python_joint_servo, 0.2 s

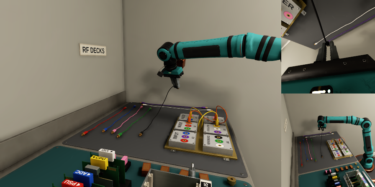R joints 19 12 80 -28 90 96, 698 -331 178, -19 -44 -88, 91 -41 1, 12. Base. Camera 520 740 342, 35 -92 -19, -93 -35 -1
arm.servo_j([0.331, 0.203, 1.400, -0.497, 1.572, 1.678])
arm.gripper.move(0.012)
base.move(0.000, 0.000, 0.000)

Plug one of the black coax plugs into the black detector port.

arm.servo_j([0.374, 0.109, 1.484, -0.280, 1.632, 1.854])
arm.gripper.move(0.000)
